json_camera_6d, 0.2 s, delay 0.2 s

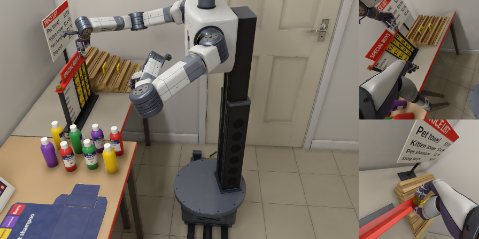R -524 -353 1793, 2 79 61, -47 -53 70, 24, tips 13 30 123, 26 70 126, 6 68 125, -10 41 60, -22 41 54. L -169 -145 1599, 2 79 61, 74 40 -54, 96, tips 15 12 123, 21 -106 124, 4 -106 125, -13 -107 122, -28 -104 102. Base. Camera 1855, -2 -79 -61
{"right": {"position": [-0.524, -0.353, 1.793], "rotation": [-0.883, 0.299, -0.362, -0.469, -0.534, 0.704], "gripper": 0.024, "thumb": [0.013, 0.030, 0.123], "index": [0.026, 0.070, 0.126], "middle": [0.006, 0.068, 0.125], "ring": [-0.010, 0.041, 0.060], "little": [-0.022, 0.041, 0.054]}, "left": {"position": [-0.169, -0.145, 1.599], "rotation": [0.671, -0.462, 0.580, 0.741, 0.398, -0.541], "gripper": 0.096, "thumb": [0.015, 0.012, 0.123], "index": [0.021, -0.106, 0.124], "middle": [0.004, -0.106, 0.125], "ring": [-0.013, -0.107, 0.122], "little": [-0.028, -0.104, 0.102]}, "base": [0.000, 0.000, 0.000]}

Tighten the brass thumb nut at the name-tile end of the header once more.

{"right": {"position": [-0.522, -0.353, 1.794], "rotation": [-0.886, 0.299, -0.354, -0.463, -0.534, 0.707], "gripper": 0.038, "thumb": [0.015, 0.020, 0.124], "index": [0.024, 0.074, 0.125], "middle": [0.006, 0.074, 0.125], "ring": [-0.010, 0.041, 0.063], "little": [-0.021, 0.040, 0.057]}, "left": {"position": [-0.168, -0.145, 1.599], "rotation": [0.671, -0.462, 0.580, 0.741, 0.398, -0.540], "gripper": 0.096, "thumb": [0.015, 0.012, 0.123], "index": [0.021, -0.106, 0.124], "middle": [0.004, -0.106, 0.125], "ring": [-0.013, -0.107, 0.122], "little": [-0.028, -0.104, 0.102]}, "base": [0.000, 0.000, 0.000]}
